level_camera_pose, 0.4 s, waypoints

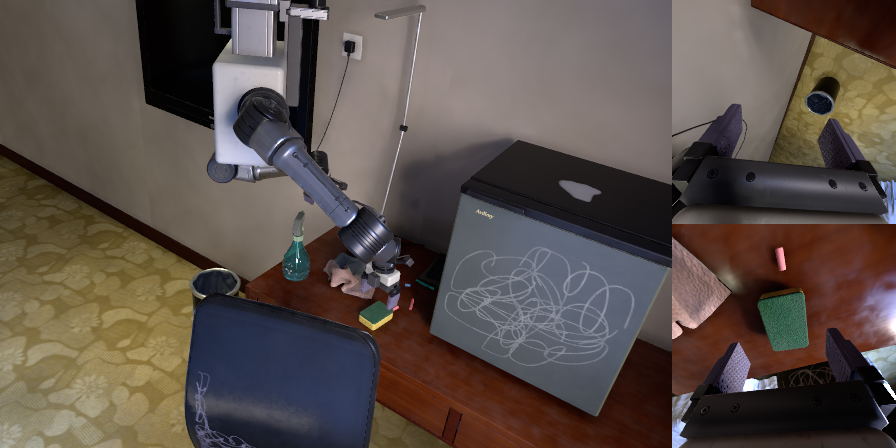R 217 1014 1292, 0 100 0, 70 0 -71, 94. L 7 934 1795, 2 85 52, -50 46 -74, 94. Base. Camera 1867, 4 51 86, 100 -8 0
R554753573500600500570500429094 L502733699502585552450546426094 B500500500

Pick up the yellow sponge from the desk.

R554754573 L501733699502585552450546426094 B499501499
